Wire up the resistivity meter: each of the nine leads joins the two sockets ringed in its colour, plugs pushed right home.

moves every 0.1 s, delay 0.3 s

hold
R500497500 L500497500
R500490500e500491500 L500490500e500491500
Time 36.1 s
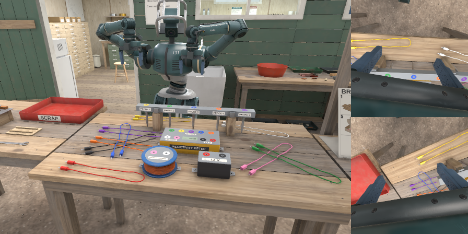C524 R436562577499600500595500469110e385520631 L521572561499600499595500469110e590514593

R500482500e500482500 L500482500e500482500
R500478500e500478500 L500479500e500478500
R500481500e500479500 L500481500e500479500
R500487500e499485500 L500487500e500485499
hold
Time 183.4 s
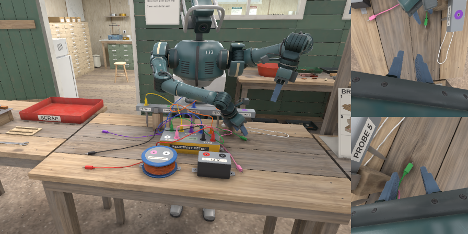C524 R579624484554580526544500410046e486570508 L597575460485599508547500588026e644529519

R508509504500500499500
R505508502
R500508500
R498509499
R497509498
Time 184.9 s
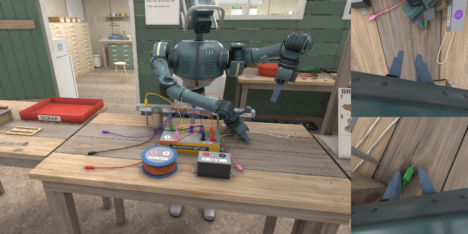C524 R583633486555579527544500410026e490576510 L597575460485599508547500588026e644529519

hold
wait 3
R500500500500500500510
R500500500500500500506
hold
hold
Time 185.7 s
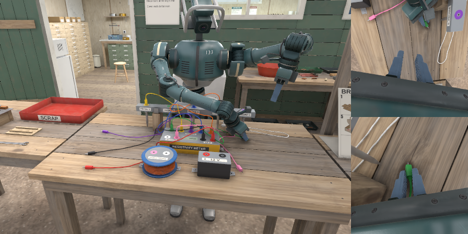C524 R583633486555579527544500410014e490576510 L597575460485599508547500588026e644529519

R503501501
R508502503
R508502504500500500481
hold
R501500500
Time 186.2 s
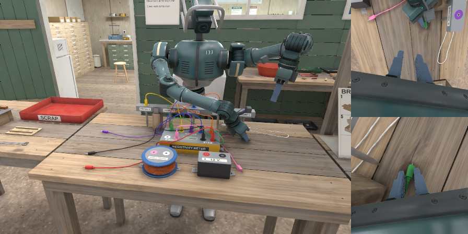C524 R585634486555579527544500410019e491576511 L597575460485599508547500588026e644529519

hold
hold
hold
R500493500
R499482500500500501500
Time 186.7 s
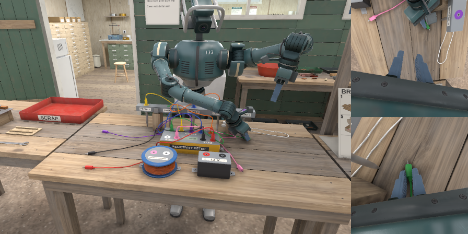C524 R586634487555579527544500410013e492576511 L597575460485599508547500588026e644529519

R496466501499500503500
R492452502498500505500
R485445504496500509500
R479444506494501513500
R473445508492501516500e489442497
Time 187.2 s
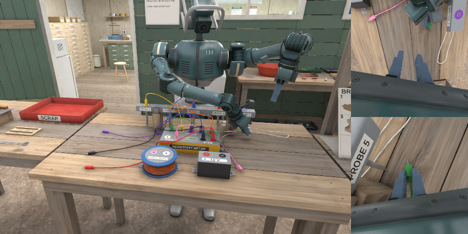C524 R584620488552582525544500410013e489568508 L597575460485599508547500588026e644529519

R468449510492501518500e491442502
R461453512492501520500
R456457514492501521500
R451463515491501521500
R449468517491500521500
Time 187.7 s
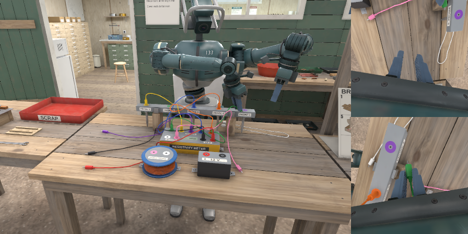C524 R569592492526596511542500409013e482538507 L597575460485599508547500588026e644529519

R451476516492500520500
R456483514494501517500
R468490510496501512500
R480494506498500508500
R491498503499500504500
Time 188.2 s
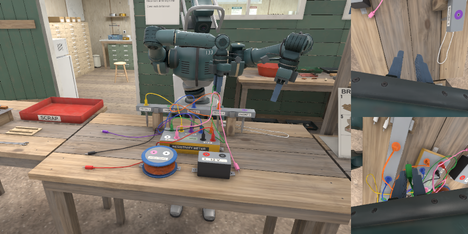C524 R543577500491599495540499408013e473518514 L597575460485599508547500588026e644529519

R498500501
hold
hold
hold
hold
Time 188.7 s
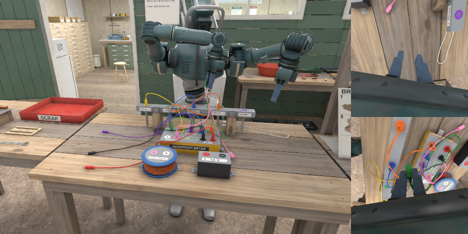C524 R538575502484598493540500408013e472516515 L597575460485599508547500588026e644529519

R493499503499500503500
R483498506498500506500
R466497512496501511500e487485510
R452497517494501515500e482481514
R444501520493501517500e479482515
R441507521493501517500
R441515522494501516500
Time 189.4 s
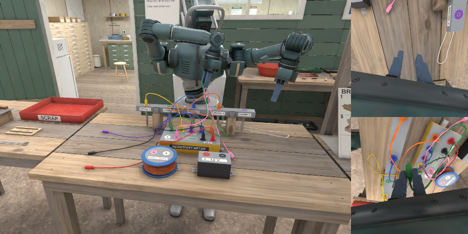C524 R528575506472595489539500408013e467511519 L597575460485599508547500588026e644529519

R446522521495501514500
R457529517497501509500
R471532512499501504500
R484526507
R494518503
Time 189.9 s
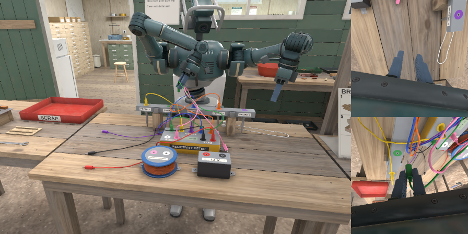C524 R498582516447582478538500407013e456508523 L597575460485599508547500588026e644529519

R499509501
Re503498500
hold
hold
hold
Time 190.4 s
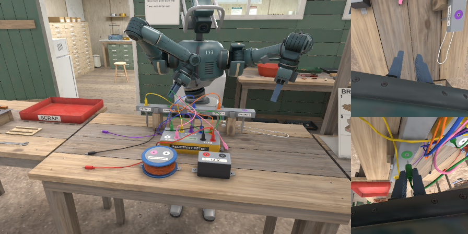C524 R492592519446581479537500407013e456511521 L597575460485599508547500588026e644529519

R500502499
R500505499
R500506500
R500506500
R500506500
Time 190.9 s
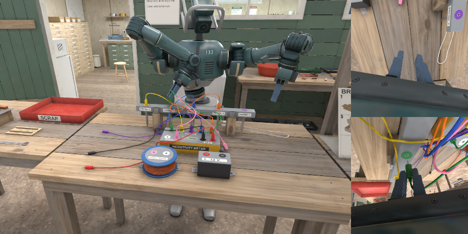C524 R492593519446581479537500407013e456512521 L597575460485599508547500588026e644528519

R500505500
R500505500
R500506500
R500506500
R500506500
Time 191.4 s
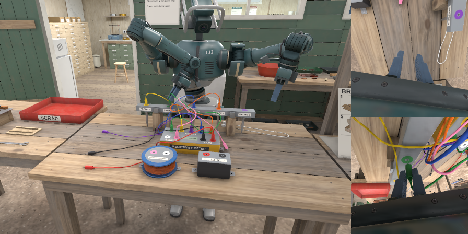C524 R492596518446581479537500407013e457513519 L597575460485599508547500588026e644528519

R500506500
R500507500
R500508500
R500509500
R500510500
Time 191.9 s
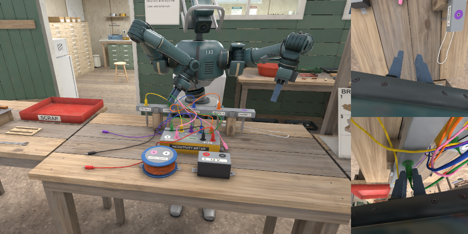C524 R492598519445581478537500407013e458515518 L597575460485599508547500588026e644528519

R500511500
hold
hold
R500504500
R500500500
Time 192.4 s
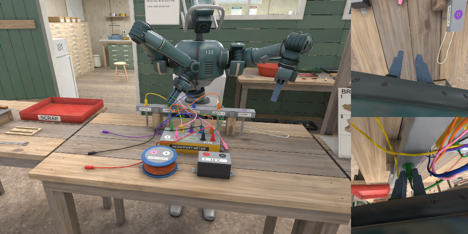C524 R492600519444580478537500407013e460516517 L597575460485599508547500588026e644528519

R500499500
hold
hold
hold
R501499500500500500513
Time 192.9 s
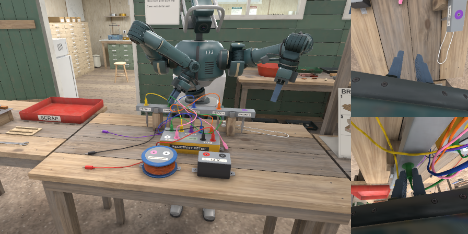C524 R491600518446581479537500407013e458516518 L597575460485599508547500588026e644529519

hold
hold
hold
hold
hold
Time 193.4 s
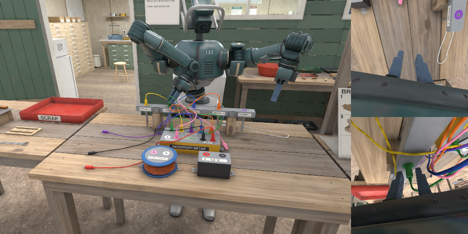C524 R492599518446581479537500407026e458515518 L597575460485599508547500588026e644528519

hold
R501493501 L494504502500500500504
R503484502500501500500 L487509503500498500500
R503472503501509498500 L481513504500486499500
R501463504501519495500 L478516505501474498500
R492463503501527493500e470486522 L478516505502467498500
R483469501501532492500e461491525 L479515505502463498500e494494497
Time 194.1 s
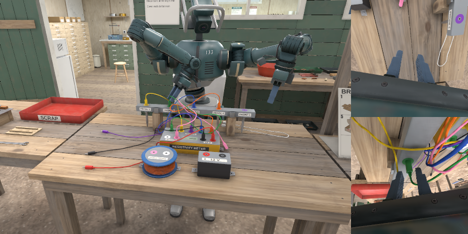C524 R493593519446582482532500405026e456512520 L592578461485599507540499592030e643529518

R476478499500534491500e457498525 L481514504503462498500
R473484497499535491500e456503526 L482513504503462498500
R473489496497535492500e460506527 L483512504503462498500
R473492495496536493500e463508528 L484512504503462498500e494500494
R472493495495536494500e466509529 L485511504503462499500e495504493
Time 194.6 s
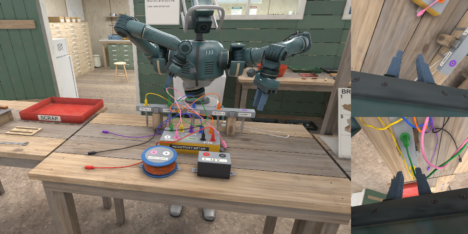C524 R484579520460591511475501403026e435510533 L581586463486599502475495597030e641526517

R470492493494536496500e468509531 L484511503503462500500
R468492493493536498500e471509532 L484511503503462500500
R466492492492535499500e475509533 L484512504503462500500
R462491491491535501500e478509533 L484512504503462501500e496505493
R496501501500500499500 L497499501500500499500e500500500
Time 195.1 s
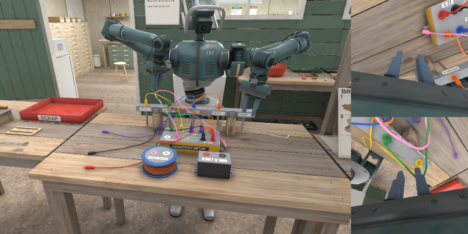C524 R473578517489597521420504440021e417517548 L574593465487599498418491557030e637526514

R500501503502490501500 L502493500e502497503
Le501498502
R493498499500501504494
R500500499500499503500 L501501500
hold
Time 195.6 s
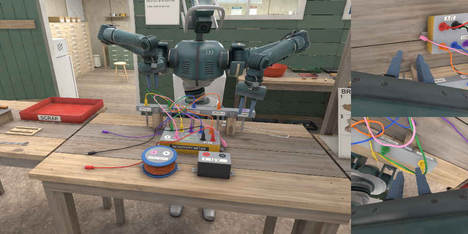C524 R469579516501598519410509457026e411520554 L571594465488599497411491545030e636525513

R500500500
hold
hold
hold
hold
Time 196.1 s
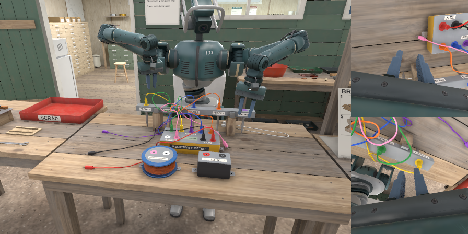C524 R470578516498598519411507456019e412519553 L571594465488599497411490545030e636525513

hold
hold
hold
hold
hold
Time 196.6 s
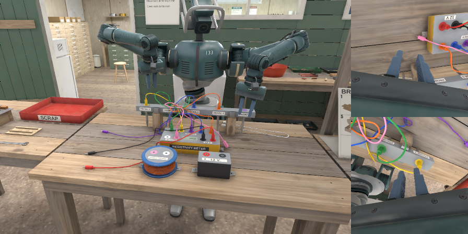C524 R470578516498598519411507456019e412519553 L571594465488599497411490545030e636525513

hold
hold
hold
hold
hold
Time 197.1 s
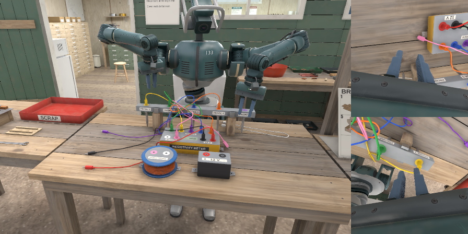C524 R470578516498598519411507456019e412519553 L571594465488599497411490545030e636525513

L495503501500498500500
L489506502500494500500
L485509502500483499500e492503492
L483510502500473498500e488502490
L483511502500467498500e484496490
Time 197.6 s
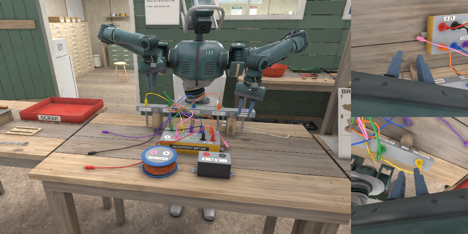C524 R470578516498598519411507456019e412519553 L569595466488599497409490541030e634525512

L486512502500464497500
L489513502500463497500e483498489
L490514502501462498500e485504489
L492515501501462498500e485503490
L494516501501462498500e483502490
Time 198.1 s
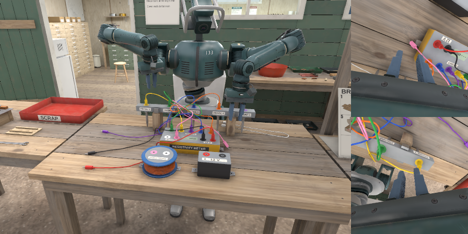C524 R470578516498598519411507456019e412519553 L561602467496600492402494483030e626524506

L496517502502463498500e487506490
L498520502502464499500e491513490
L499521501502467499500
L499520501501473499500
L499517500501484499500
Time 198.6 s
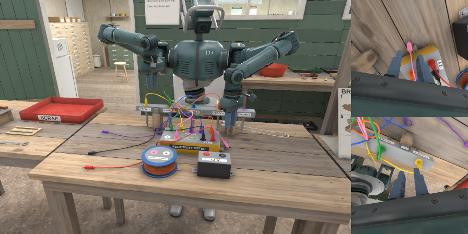C524 R470578516498598519411507456019e412519553 L558611467504600495435498424030e619528501

L500513500501494500500
L500507500
L500502500
hold
hold
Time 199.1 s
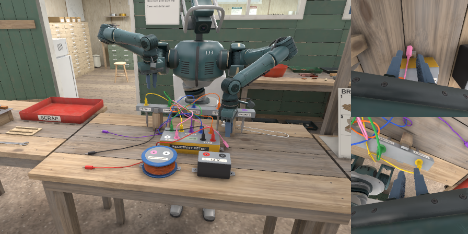C524 R470578516498598519411507456019e412519553 L558619468505600498457500410030e616531498

hold
hold
L501500500
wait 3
L499503500
L498507501
L498512501
L499515500500500501500e502513497
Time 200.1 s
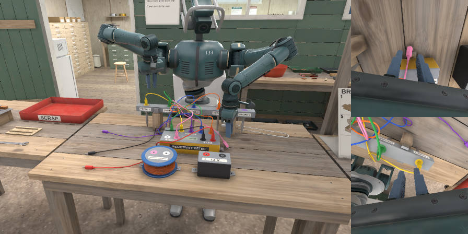C524 R470578516498598519411507456019e412519553 L558619468505600498457500410030e616532498

L499517500e505518497
L499518500
L500515500500500501500
L500512500
L500508500
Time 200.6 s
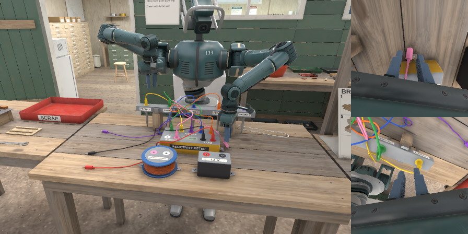C524 R470578516498598519411507456019e412519553 L557627468504600498457500410030e616538496

L500505500
hold
hold
L500500500500500500470
hold
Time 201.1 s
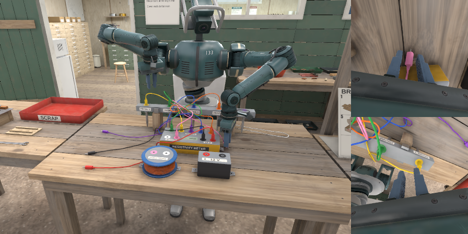C524 R470578516498598519411507456019e412519553 L557632468503600498457500410030e616540496

hold
hold
hold
hold
hold
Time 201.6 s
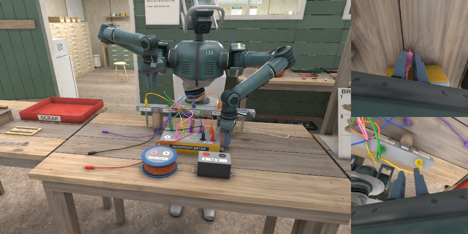C524 R470578516498598519411507456019e412519553 L557632468503600498457500410014e616540496

hold
L500492500
L499482499
L496468499501498501500
L491455498502496503500
L484448495503494506500
L477447492504492509500
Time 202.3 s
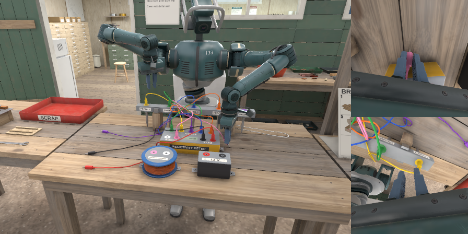C524 R470578516498598519411507456019e412519553 L556624467503600498458500409014e617537497

L468452488504491511500
L460458485504490511500
L453466482504489512500
L448475479503488514500
L445485477502488514500
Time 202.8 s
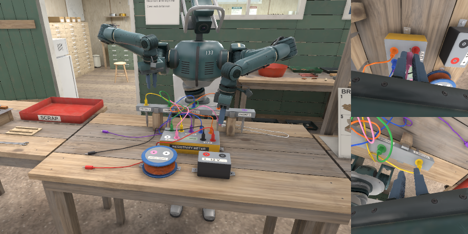C524 R470578516498598519411507456019e412519553 L542598463486599504472500404014e614530498

L445492477501488514500
L449498479501490513500
L458503482500491511500
L471505487500493507500
L482504492499496504500
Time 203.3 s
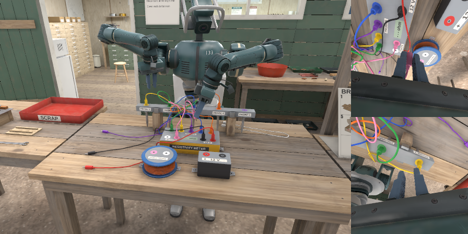C524 R470578516498598519411507456019e412519553 L514590451462592503492500400014e597534492

L492502496
hold
hold
hold
hold
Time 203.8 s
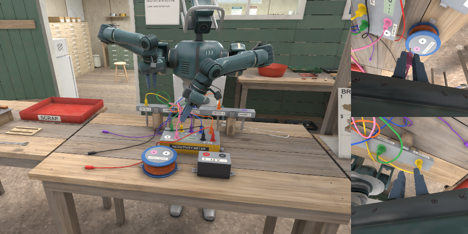C524 R470578516498598519411507456019e412519553 L505591447455589500499500400014e591537491

L493502498501499502500
L484505494501497504500
L472511489500495506500
L463516484499493508500
L458523482499493508500
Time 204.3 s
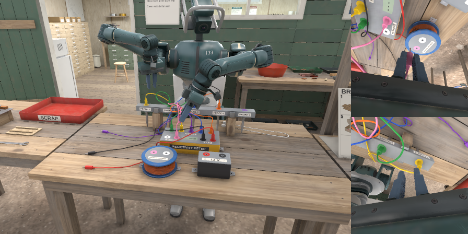C524 R470578516498598519411507456019e412519553 L502592446453588500501501400014e588539491

L459529482499494507500
L468533486499496505500
L479532491499497503500
L489525495
L495516498
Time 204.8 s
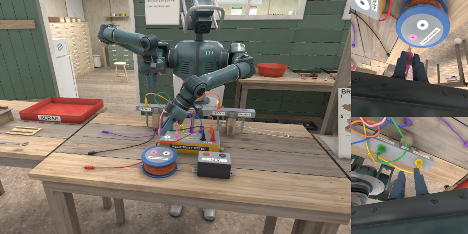C524 R470578516498598519411507456019e412519553 L482605438443582494511501401014e569552491

L499508499
hold
hold
hold
hold
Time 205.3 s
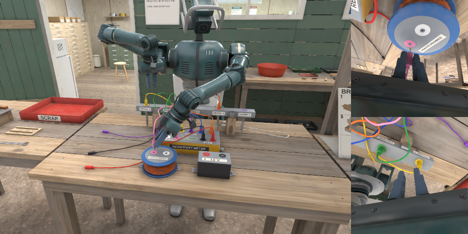C524 R470578516498598519411507456019e412519553 L479613437442581493512500401014e564558493

hold
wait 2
L499501500
L497503501
L496504502
L498505501
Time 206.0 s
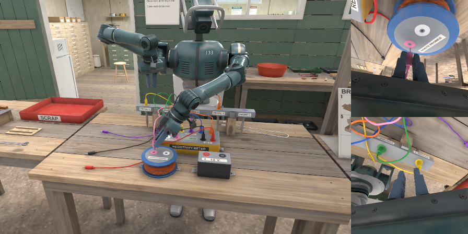C524 R470578516498598519411507456019e412519553 L479613436442581493513500401014e564558493

L500506500
L500506500
L500506500
L500506501
L500506500
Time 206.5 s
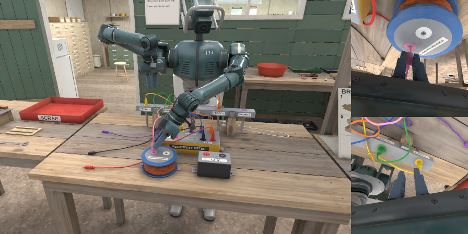C524 R470578516498598519411507456019e412519553 L478616437442581493513500401014e563560493

L500507499
L500507499
L500507499499500499500
L500509499
L500511499
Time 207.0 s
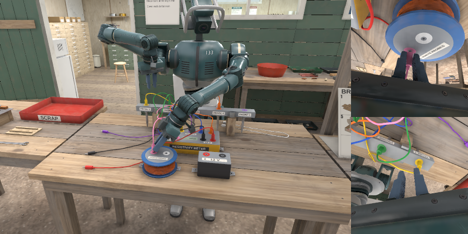C524 R470578516498598519411507456019e412519553 L478618437442581493512500401014e562561494

L500511499
L500510499
hold
hold
L500504499
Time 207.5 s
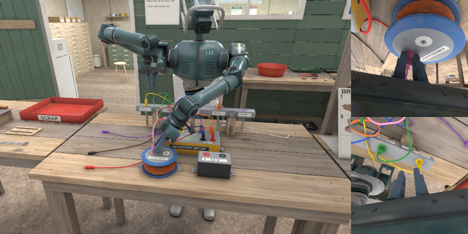C524 R470578517498598519411506456019e412519553 L478619437441581492512499401014e562562494

L500500499
L500499499
hold
hold
hold
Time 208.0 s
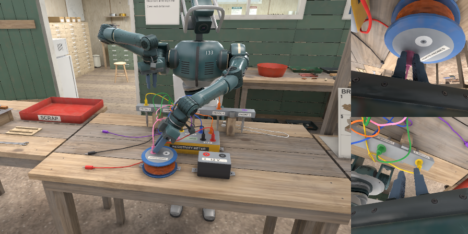C524 R470579516498598519411507456019e412519553 L478619437442581493512500401014e562562494

L500499499500500501512
hold
hold
hold
hold
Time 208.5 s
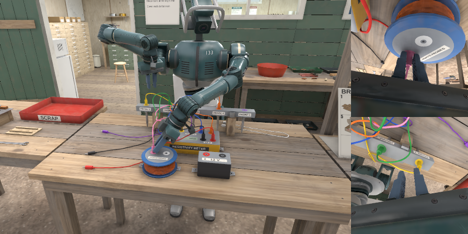C524 R470578516498598519411507456019e412519553 L478619437442581493512500401023e562562494

hold
R501493500500500500507 L502493498
R504485499499499500500 L504484495
R516477497495495498500 L511469491
R530475494490491496500 L520458489
R543482491486487493500e515483493 L533455491
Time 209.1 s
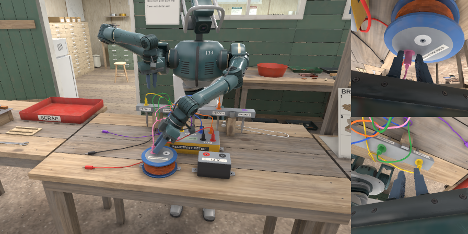C524 R470576516498598519411507456026e413518553 L479617436442581493512500401026e563560493

R551492490484483491500e515487490 L543460495500501499500
R553499490482482488500e512494489 L550468500500508498500
R553502490482481486500e508499488 L553475505501516496500
R554503490483480484500e507502485 L553481508500524493500
R554504491485480483500e507506483 L551486510499530491500
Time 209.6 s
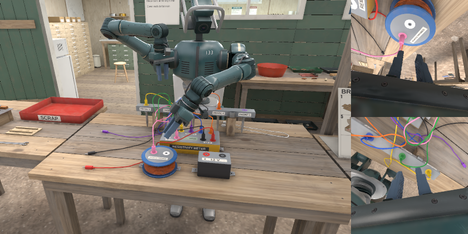C524 R490568512507600497424504435026e420511549 L495596432443582493511499401026e581548490

R556504492487481482500e510507479 L549490510498533491500
R556504493488483483500 L547492510497535490500
R551505494491487487500 L546492509495536490500
R543505495495492492500 L545493509494536491500
R531504496498496495500 L545494507493536492500
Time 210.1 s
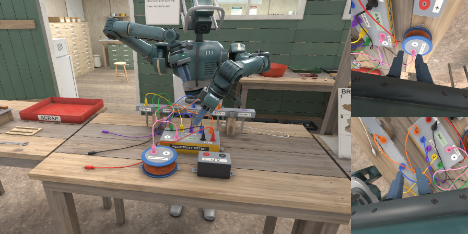C524 R520569508540589479452501412026e426513538 L522588437457589516462499407026e588543490

R519503497 L543495507493536493500
R508501499 L541495506492536494500
L540495505490536495500e530486507
R500500500 L541495505490536497500e536486510
L541495505490536499500
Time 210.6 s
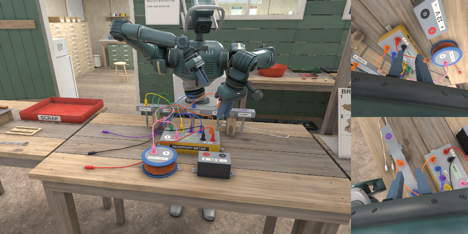C524 R537571506551583478462499408026e435513530 L546584441486596524413499451026e596538491

L540495504490536500500
L539494505489536501500
L540494505490535503500
L542494506491535504500
L543495506491534505500
